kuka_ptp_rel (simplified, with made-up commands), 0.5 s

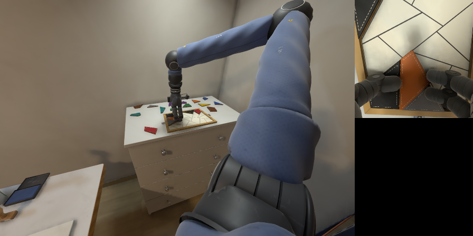R joints -6 122 2 120 -69 26 -15, 535 -589 18, -2 1 -100, -78 62 2, 37, tips 0 -31 159, 15 29 160, -15 29 160. Torso joints 545. Base. Head -51 32. Camera 109 -78 433, 53 -66 -53, -78 -63 0

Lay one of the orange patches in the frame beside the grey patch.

PTP_REL {A1 -0.24, A2 0.79, A3 -0.48, A4 0.01, A5 1.12, A6 0.27, A7 0.31}
GRIP(22.3)
SET_thumb({thumb_x 0.0, thumb_y -2.0, thumb_z 1.3})
SET_index({index_x 0.0, index_y 1.0, index_z 0.9})
SET_middle({middle_x 0.0, middle_y 2.1, middle_z 0.7})
